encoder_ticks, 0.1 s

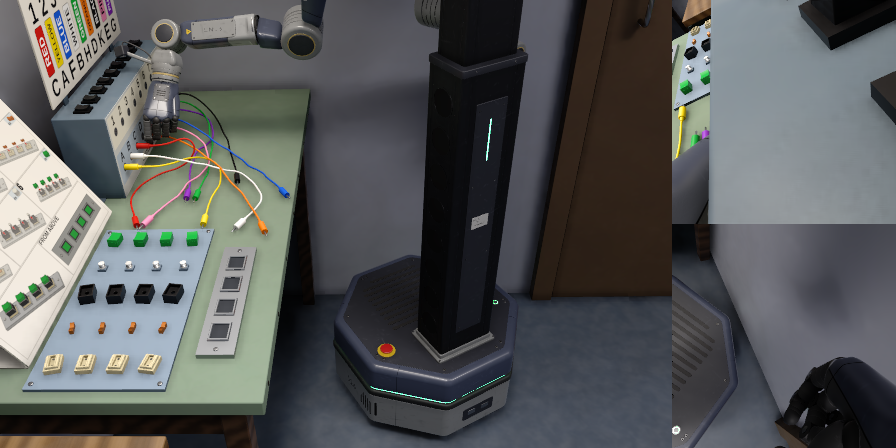R joints 73 -40 3 93 11 -52 -83, 72 -241 694, -50 0 -86, 86 0 -50, 9, tips 18 30 107, 18 65 108, 6 43 74, -10 40 66, -21 39 60. L joints 18 26 44 66 -53 -80 107, 293 589 827, 16 18 -97, 90 -42 7, 0, tips 17 -35 106, 20 -56 107, 6 -45 63, -10 -43 56, -22 -42 51. Torso joints 692. Base. Camera -1093 826 1531, 73 -37 -58, -47 -88 -4
2884,1596,2086,3102,2176,1457,1105,9,18,30,107,18,65,108,6,43,74,-10,40,66,-21,39,60,2256,2349,2546,2793,1447,1138,3263,0,17,-35,106,20,-56,107,6,-45,63,-10,-43,56,-22,-42,51,692,0,0,2048

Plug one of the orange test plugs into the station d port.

2884,1595,2086,3103,2176,1458,1105,9,17,29,106,18,65,108,6,43,74,-10,40,66,-21,39,59,2268,2367,2545,2771,1434,1135,3278,0,22,-60,89,25,-32,89,6,-45,63,-10,-43,56,-21,-42,51,692,0,0,2048
